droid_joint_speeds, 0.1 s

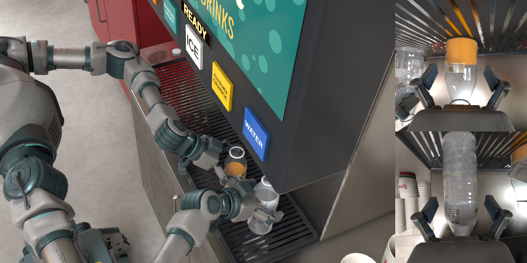R joints 119 93 -120 128 -135 42 -129, 507 -409 132, 84 6 -53, -7 100 0, 96. L joints 83 -10 -92 85 -152 70 -104, 522 -261 74, 71 -39 -59, 48 88 0, 96. Torso joints 348. Base. Camera 73 -884 1053, 31 60 -74, 89 -46 0

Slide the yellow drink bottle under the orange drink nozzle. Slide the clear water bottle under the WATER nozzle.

[0.01, 0.05, 0.03, 0.03, 0.05, 0.02, -0.06, 0.00, 0.00, -0.01, 0.00, 0.02, -0.01, 0.03, 0.02, 0.00, 0.000, 0.000, 0.000, 0.00]
